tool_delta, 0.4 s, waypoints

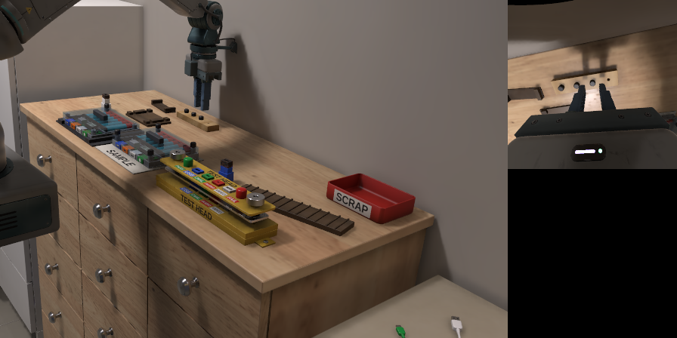R -108 378 1413, 0 100 0, 55 0 -84, 26. Base. Camera 1336, 3 36 93, 100 -7 0

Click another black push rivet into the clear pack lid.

R501501528500500500500 B500500500
